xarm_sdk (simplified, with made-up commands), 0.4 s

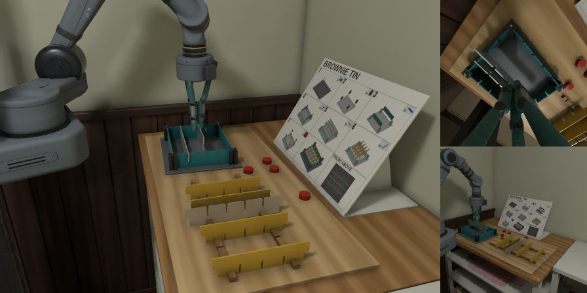R 471 -5 97, 0 1 -100, 93 -36 0, 7. Base. Camera -9 -873 470, 50 77 -41, 84 -54 0
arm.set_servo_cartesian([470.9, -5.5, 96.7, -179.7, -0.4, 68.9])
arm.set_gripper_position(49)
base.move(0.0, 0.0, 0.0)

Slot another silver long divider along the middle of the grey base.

arm.set_servo_cartesian([470.0, -6.1, 90.5, -180.2, -0.3, 68.9])
arm.set_gripper_position(0)
